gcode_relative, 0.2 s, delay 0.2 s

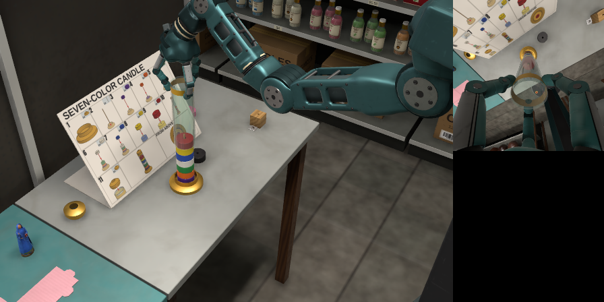R 662 141 338, 0 0 -100, -71 -71 0, 52, tips 0 -33 151, 30 17 152, -30 17 152. Base. Camera -321 797 1114, 59 -49 -64, -63 -78 1

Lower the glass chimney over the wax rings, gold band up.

G91 G1 X-0.4 Y0.2 Z-24.7 A0.0 B0.0 C0.0 S37.5
M100 (index) 0.0 0.0 -1.0
